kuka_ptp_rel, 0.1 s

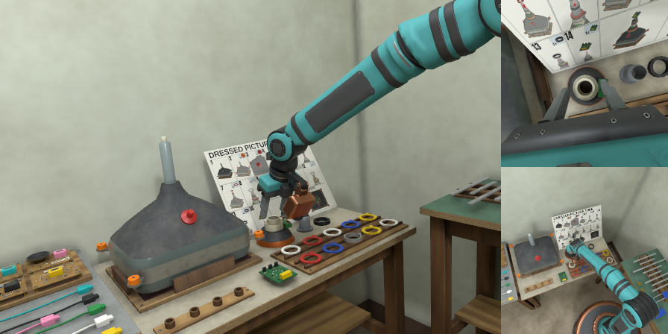R joints -18 3 117 -9 36 -161, 702 182 89, 42 3 -91, 9 -100 0, 58. Camera -206 680 433, 88 -43 -20, -45 -89 -10

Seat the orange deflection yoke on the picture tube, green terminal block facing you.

PTP_REL {A1 0.03, A2 0.11, A3 0.28, A4 0.10, A5 -0.40, A6 -0.35}
